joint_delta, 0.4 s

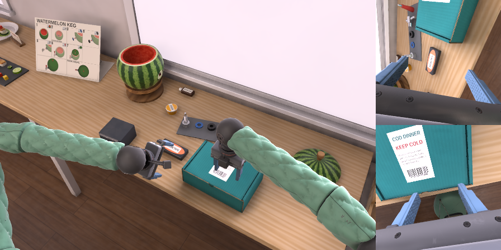R joints 113 31 -104 100 109 -84 71, 764 -47 165, 0 0 -100, -8 -100 -1, 73. L joints 115 54 -104 132 64 -73 -11, 699 172 186, 67 -7 -74, -74 6 -67, 110. Torso joints 543. Base. Camera 136 -271 1095, 60 35 -72, 47 -88 -5

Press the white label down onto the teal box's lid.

R535556518542524461493537 L499501499499499502499500 B500500500
